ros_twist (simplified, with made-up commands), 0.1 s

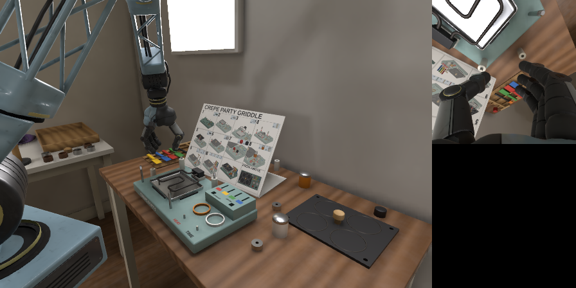R 677 69 146, 19 8 -98, -22 98 4, 57, tips 0 -41 176, 30 38 178, 0 39 178, -30 38 178. Base. Camera -105 -477 484, 87 36 -34, 38 -93 -3

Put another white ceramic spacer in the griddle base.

twist: {linear: {x: -0.064, y: 0.152, z: -0.122}, angular: {x: -0.24, y: 0.51, z: 0.79}}
gripper: {position: 0.060}
thumb: {thumb_x: 0.000, thumb_y: 0.000, thumb_z: 0.000}
index: {index_x: 0.000, index_y: 0.000, index_z: 0.000}
middle: {middle_x: 0.000, middle_y: 0.000, middle_z: 0.000}
ring: {ring_x: 0.000, ring_y: 0.000, ring_z: 0.000}
cmd_vel: {linear: {x: 0.000, y: 0.000}, angular: {z: 0.00}}
